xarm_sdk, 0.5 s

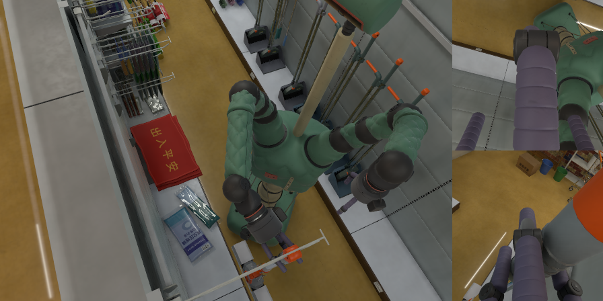R 662 58 661, 42 82 -38, 65 1 76, 44. L 431 182 663, 0 0 -100, 0 -100 0, 102. Camera 871 -97 1564, -44 -12 -89, -36 93 5
right.set_servo_cartesian([662.3, 58.1, 660.9, 116.5, -32.2, 137.9])
right.set_gripper_position(364)
left.set_servo_cartesian([431.2, 182.1, 662.8, 180.0, 0.1, 0.0])
left.set_gripper_position(850)

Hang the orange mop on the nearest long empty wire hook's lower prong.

right.set_servo_cartesian([676.0, 44.7, 658.5, 115.3, -29.7, 138.4])
right.set_gripper_position(284)
left.set_servo_cartesian([430.5, 181.8, 663.1, 180.0, 0.0, 0.0])
